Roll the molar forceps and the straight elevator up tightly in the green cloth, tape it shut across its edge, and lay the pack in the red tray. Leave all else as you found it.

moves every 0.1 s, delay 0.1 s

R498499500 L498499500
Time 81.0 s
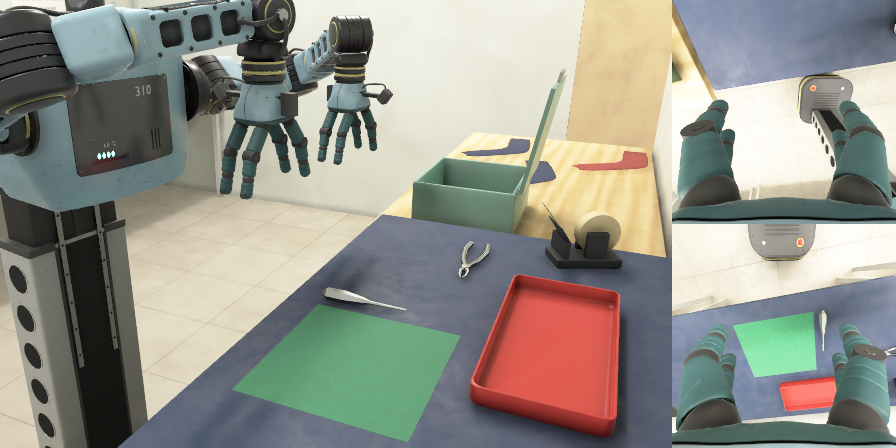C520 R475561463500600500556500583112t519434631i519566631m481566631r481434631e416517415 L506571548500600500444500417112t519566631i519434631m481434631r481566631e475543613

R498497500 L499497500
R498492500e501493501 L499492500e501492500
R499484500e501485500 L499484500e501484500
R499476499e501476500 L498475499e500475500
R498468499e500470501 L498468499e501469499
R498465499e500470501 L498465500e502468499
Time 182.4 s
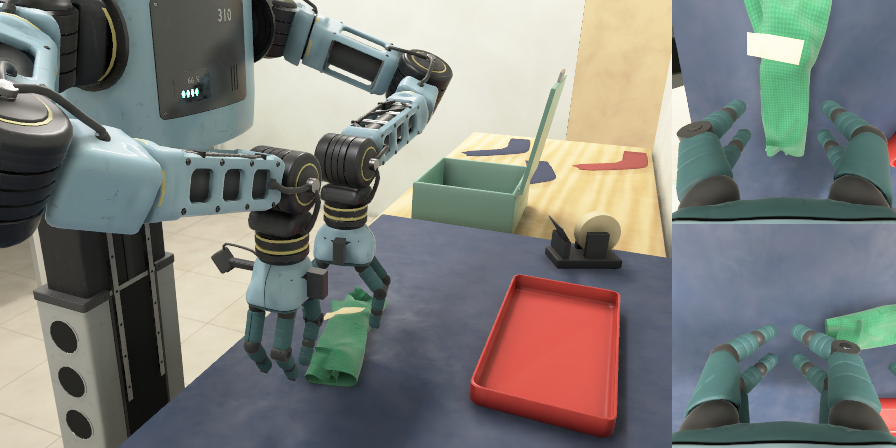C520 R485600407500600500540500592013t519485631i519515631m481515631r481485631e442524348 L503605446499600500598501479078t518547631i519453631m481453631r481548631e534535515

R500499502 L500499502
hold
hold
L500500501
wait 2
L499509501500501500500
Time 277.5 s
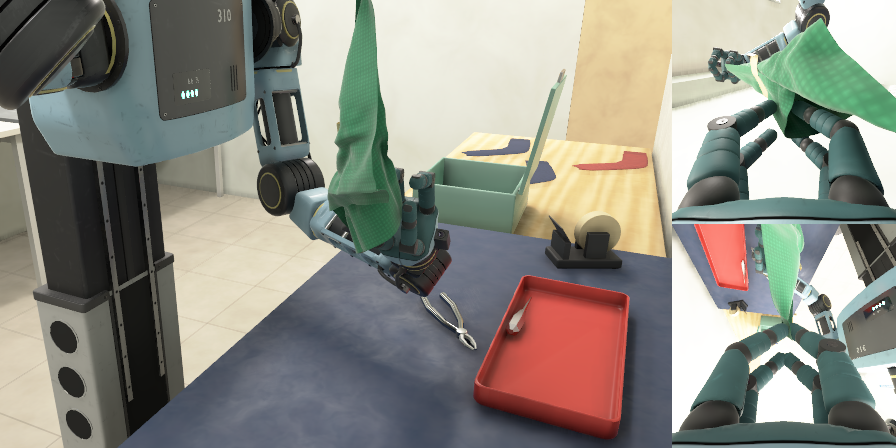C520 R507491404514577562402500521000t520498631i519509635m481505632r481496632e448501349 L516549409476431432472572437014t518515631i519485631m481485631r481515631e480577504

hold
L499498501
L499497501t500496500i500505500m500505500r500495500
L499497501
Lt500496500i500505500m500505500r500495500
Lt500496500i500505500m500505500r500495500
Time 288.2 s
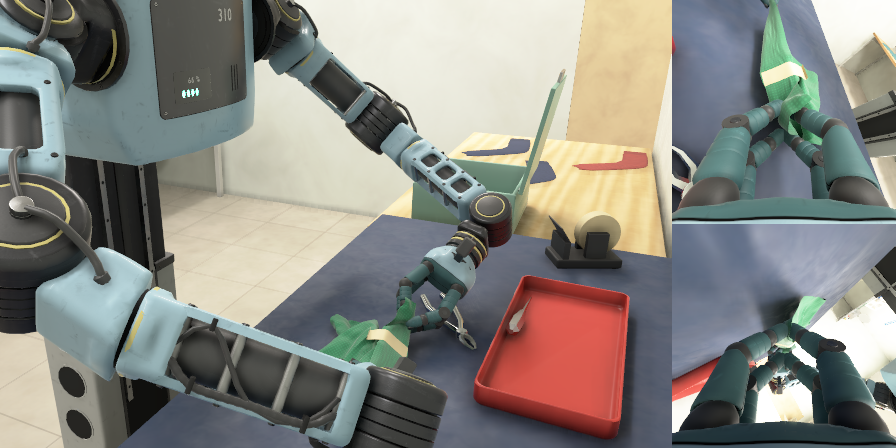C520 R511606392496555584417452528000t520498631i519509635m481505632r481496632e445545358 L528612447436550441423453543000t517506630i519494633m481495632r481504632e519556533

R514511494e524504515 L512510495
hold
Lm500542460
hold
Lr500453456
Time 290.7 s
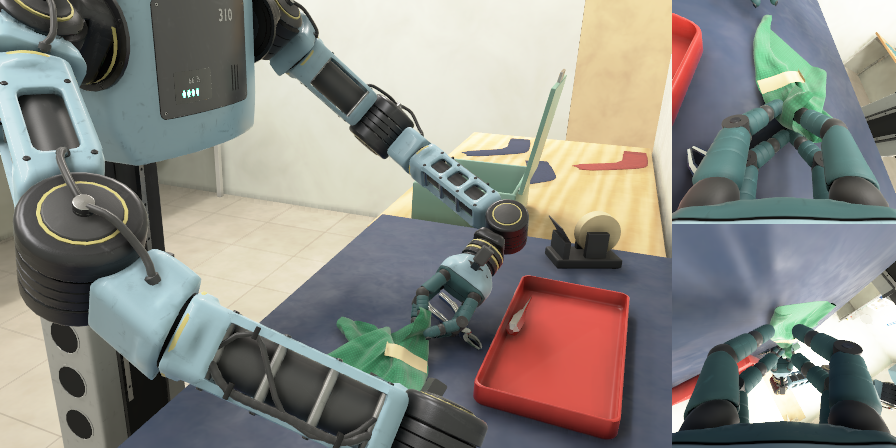C520 R516607387497555583417452529024t518479631i519520631m481520631r481480631e449545359 L533613445437550441423453543000t517505631i519493633m481501629r481509634e520556530

R490469499495500489500t500493500
R486466510493501484500m500504500
R484470519490506488500
R486477524489512495500
R489487527488519504500e469480485
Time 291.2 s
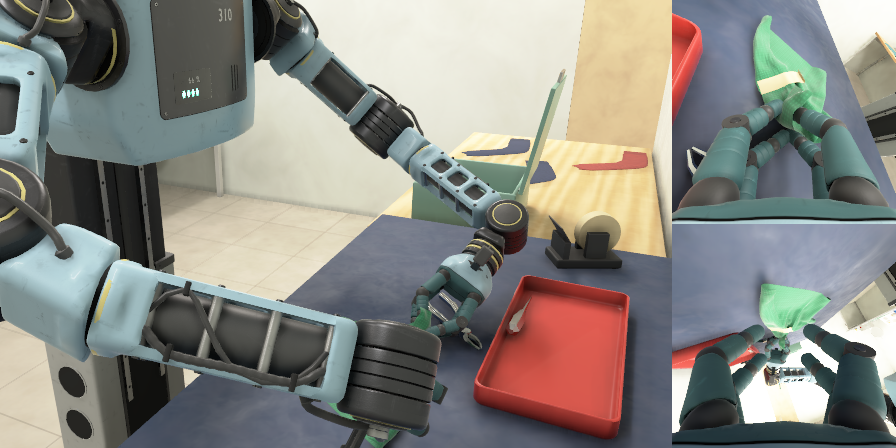C520 R512596390510564576413468538040t518472631i519528631m481528631r481472631e433538350 L532613445437550441423453543000t517505631i519493633m481501629r481509634e520556530

R492493529488524510500
R494498530488527514500
R494500531488528515500
R494500531488529515500
R494501531487529515500
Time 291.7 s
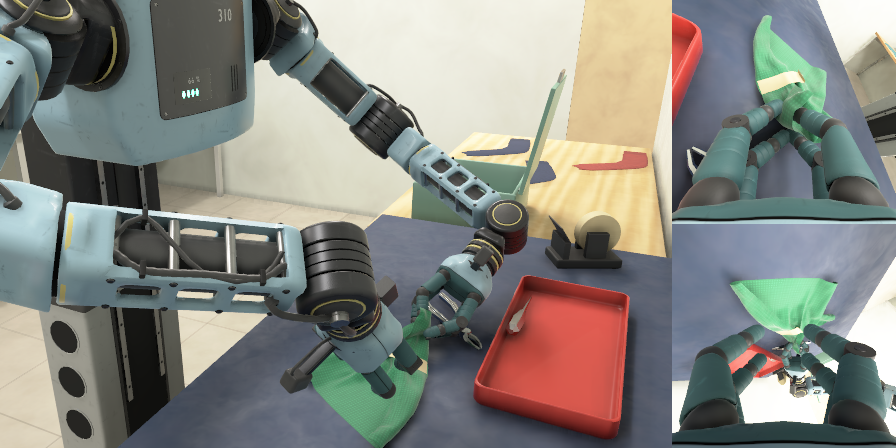C520 R509595401521579558439465571040t518472631i519528631m481528631r481472631e427532347 L533613445437550441423453543000t517505631i519493633m481501629r481509634e520556530

R495501532487529515500
R496501532487529515500
R496501531487530515500
R497501530486530515500
R497501530486530515500
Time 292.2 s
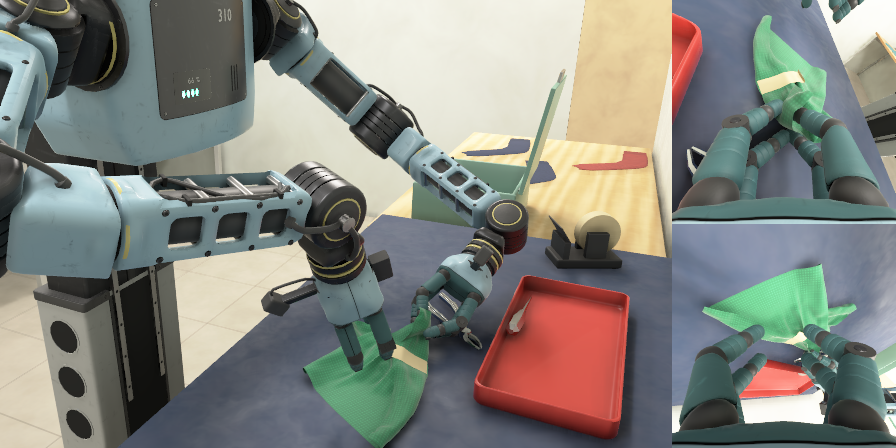C520 R508596413521592533479471593040t518472631i519528631m481528631r481472631e436534349 L533613445437550441423453543000t517505631i519493633m481501629r481509634e520556530

R497501531486530515500
R496502531487530515500
R496502531487530515500
R496502530487529515500e549509535
R497502528487527515500
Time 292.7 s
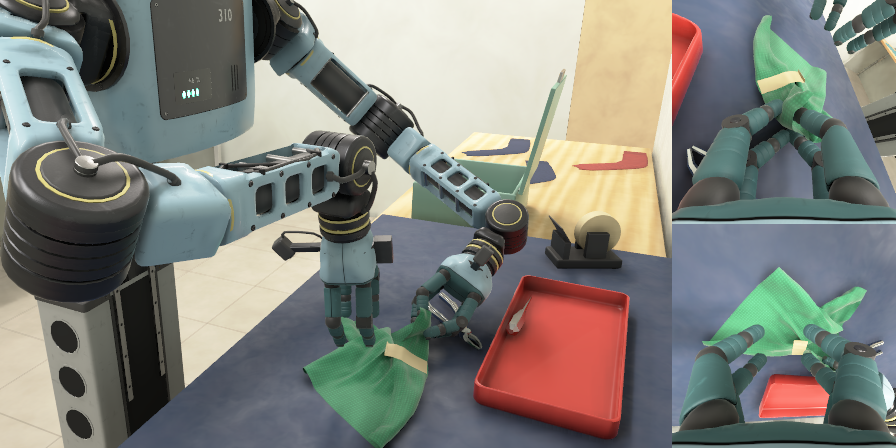C520 R506597425509599509523489597040t518472631i519528631m481528631r481472631e455539359 L533613445437550441423453543000t517505631i519493633m481501629r481509634e520556530

R497501521490520511500
R498500512
hold
hold
hold
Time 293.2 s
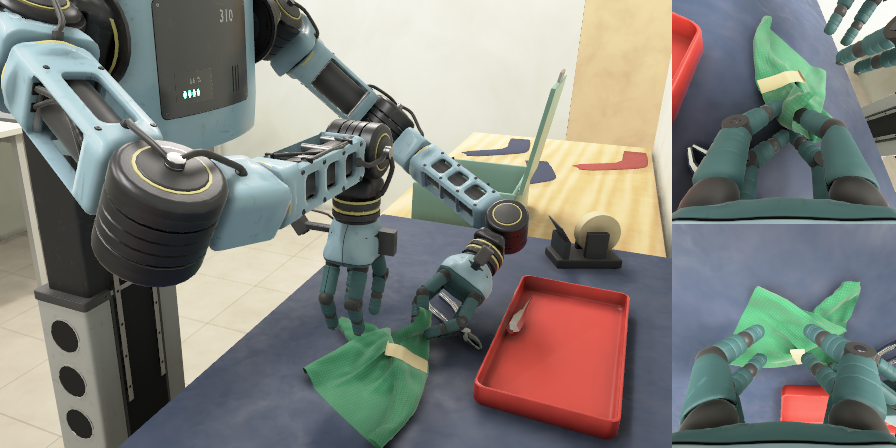C520 R506597430500600499540501592040t518472631i519528631m481528631r481472631e463540367 L533613445437550441423453543000t517505631i519493633m481501629r481509634e520556530

hold
hold
hold
R499501499
hold
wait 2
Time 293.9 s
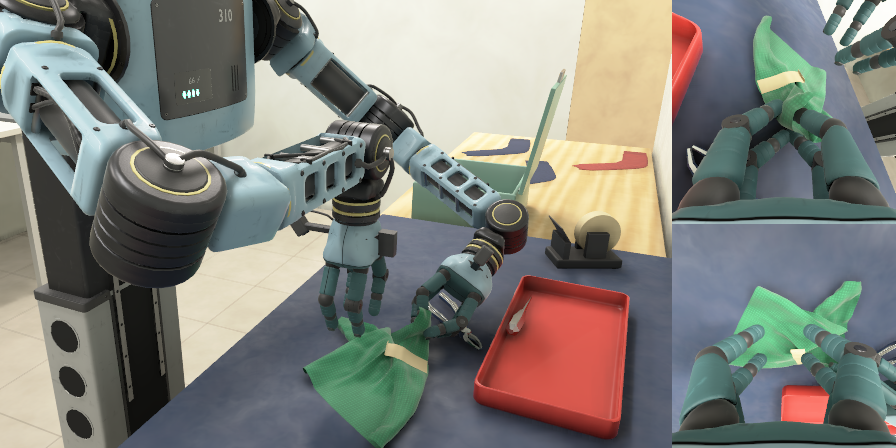C520 R506598430500600500540500592040t518472631i519528631m481528631r481472631e463540367 L533613445437550441423453543000t517505631i519493633m481501629r481509634e520556530

hold
R497510497t500512500i500489500m500488500r500512500
R495521495
R493530493t500508500i500489500m500489500r500511500
R493532493t500504500i500495500m500495500r500505500
R494529494t500503499i500497499m500496499r500504499
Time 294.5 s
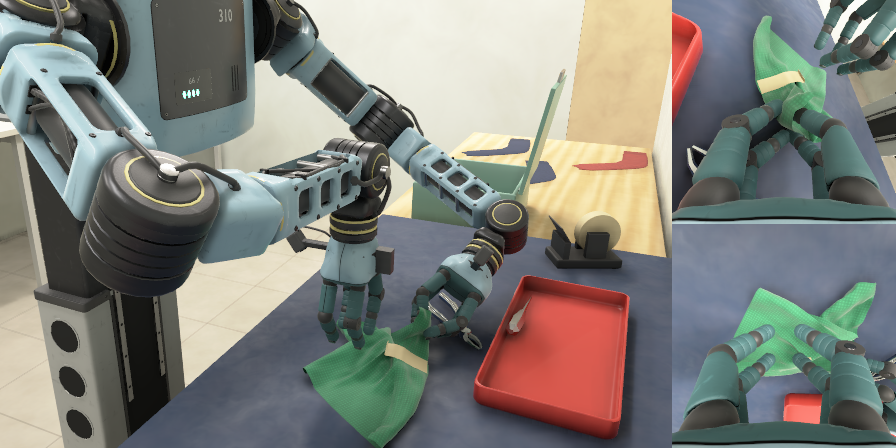C520 R505606428500600500540500592018t518483631i519517631m481516631r481483631e461543366 L533613445437550441423453543000t517505631i519493633m481501629r481509634e520556530

R496524496t500511496i500486495m500486494r500515494
R497519498t500504498i500494498m500494498r500506498
R498517499t500508497i500487495m500488495r500512495
R499517500t500495502i500506503m500507503r500493503
R499516500 L499498500
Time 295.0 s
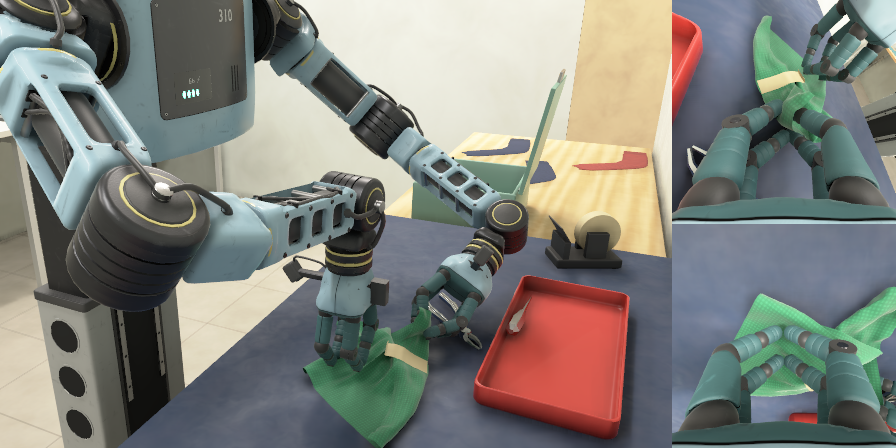C520 R504614427500600500540500592000t518491628i519507628m481507628r481493628e459546367 L533613445437550441423453543000t517505631i519493633m481501629r481509634e520556530

R499511500 L501494501
Rt500497501 L503488503
L504484505
Ri500503501m500502501r500498501 L505482505
L505482505
